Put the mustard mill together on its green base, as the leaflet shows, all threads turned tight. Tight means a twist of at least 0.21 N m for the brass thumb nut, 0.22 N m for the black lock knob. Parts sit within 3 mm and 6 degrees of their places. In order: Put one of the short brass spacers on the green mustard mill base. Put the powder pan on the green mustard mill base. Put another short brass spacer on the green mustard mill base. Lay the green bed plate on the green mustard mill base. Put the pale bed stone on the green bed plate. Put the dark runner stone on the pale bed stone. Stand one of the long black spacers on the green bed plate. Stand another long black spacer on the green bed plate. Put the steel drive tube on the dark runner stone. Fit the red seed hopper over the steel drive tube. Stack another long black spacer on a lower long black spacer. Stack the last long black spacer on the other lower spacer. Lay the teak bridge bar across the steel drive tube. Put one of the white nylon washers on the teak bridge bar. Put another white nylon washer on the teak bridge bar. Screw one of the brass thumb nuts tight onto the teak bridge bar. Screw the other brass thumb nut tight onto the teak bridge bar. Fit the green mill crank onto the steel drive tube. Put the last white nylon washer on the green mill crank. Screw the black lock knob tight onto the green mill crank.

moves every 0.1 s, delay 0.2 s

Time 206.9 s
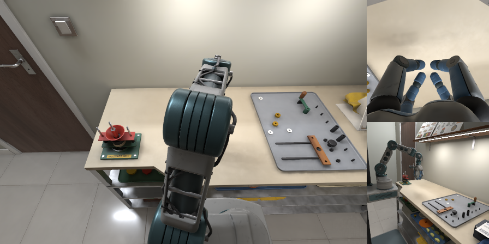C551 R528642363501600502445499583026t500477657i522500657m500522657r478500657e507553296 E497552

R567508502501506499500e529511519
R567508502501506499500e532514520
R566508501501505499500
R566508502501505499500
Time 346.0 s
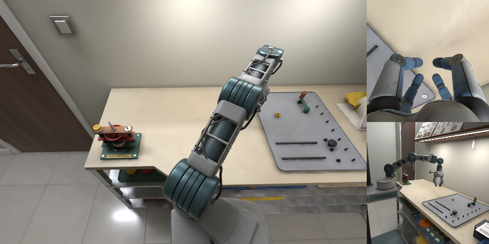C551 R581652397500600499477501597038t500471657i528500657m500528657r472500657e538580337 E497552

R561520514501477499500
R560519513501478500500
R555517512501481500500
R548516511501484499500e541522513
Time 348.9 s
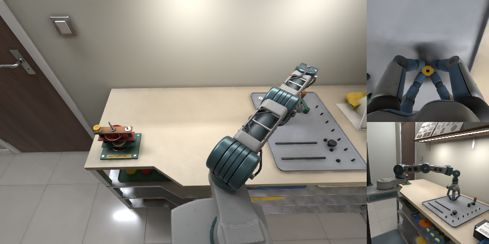C551 R627676407500600500427500569023t500478656i521500657m500521656r479500657e579604354 E497552

Rt500506497i488500494m500489495
Ri487500494r512500494
R499498500m500488495r513500494
R497491499500499500500t500507497m500488494
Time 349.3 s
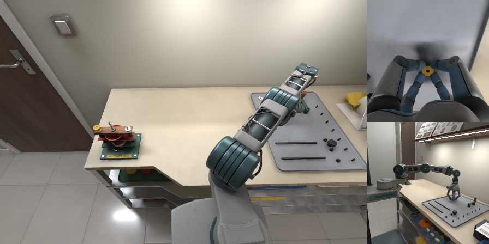C551 R628676407500600500427500569022t500479656i521500657m500520656r480500656e579604354 E497552

R491484498500498500500i486500493m500487494
R479483494500494500500r514500493e478489494
R465485491500489500500
R451487488500484500500t500508496i485500492m500486493r515500492
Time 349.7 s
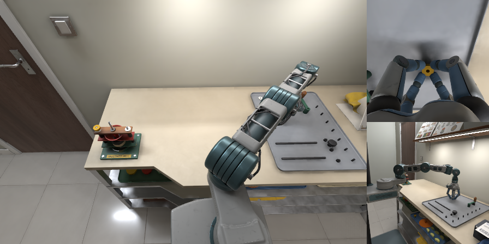C551 R626673406500600500426500568022t500479656i521500657m500520656r480500656e577601353 E497552

R442487486499481500500i484500492m500485492r516500492
R438487485499478500500
R437487484499476500500e450479477
R437487483499475500500e451481475
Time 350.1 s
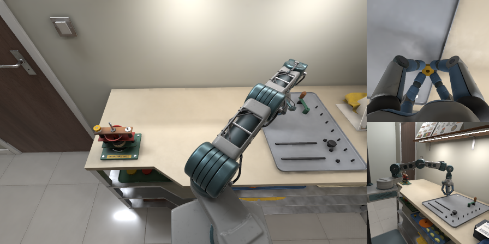C551 R607667402500600501413499550022t500479655i520500656m500520656r480500656e559594347 E497552

R437487484499475500500e455480474
R436487484499474500500e457478473
R437487484499473500500e460480473
R437487484499472500500e462482472
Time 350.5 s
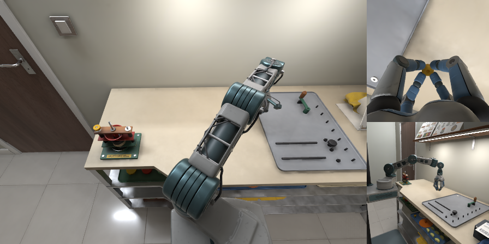C551 R580661395500600501401500516022t500479655i520500656m500520656r480500656e539584336 E497552

R437487485499471500500e464482472
R437487485499471500500e466483473
R437487485499472500500e468484474
R437487484499472500500e470485475
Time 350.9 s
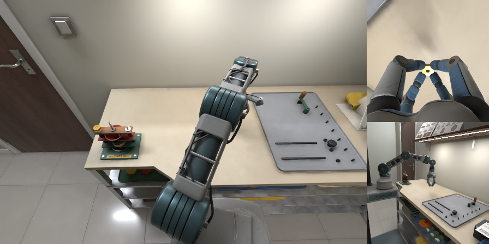C551 R552656388500600501403501474022t500479655i520500656m500520656r480500656e522576323 E497552

R437487484499471501500e473487476
R437487484499471501500e475491478
R437487485499472500500
R438487485500472500500
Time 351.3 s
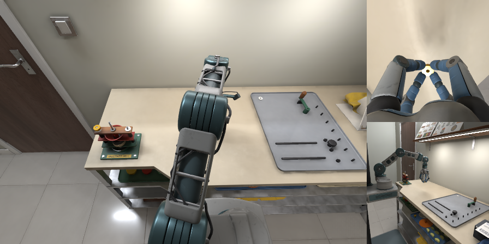C551 R525650381500600501423501436022t500479655i520500656m500520656r480500656e509569312 E497552

R438488485500472501500
R437487485500473501500
R437487484499474500500e477500485
R437487484499475500500
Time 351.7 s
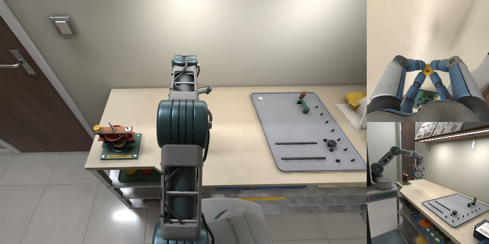C551 R498645374500600501457501410022t500479655i520500656m500520656r480500656e498566303 E497552

R438488484500476500500
R438488485500478500500
R439487485500479501500
R446489487500482501500
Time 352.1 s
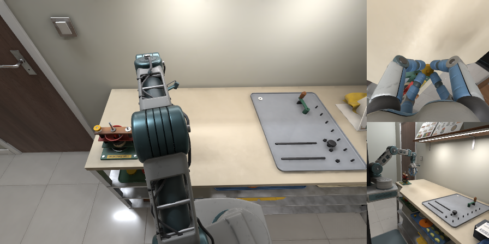C551 R471640367501600500493500400022t500479655i520500656m500520656r480500656e488566298 E497552

R456492489499486500500
R468498493500491500500
R480504496500495501500
R491504497
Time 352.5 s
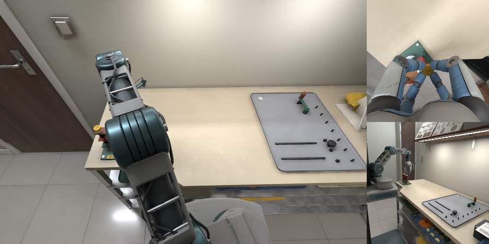C551 R447635361501600500520500402022t500479655i520500656m500520656r480500656e478566296 E497552

hold
R500500500
hold
hold
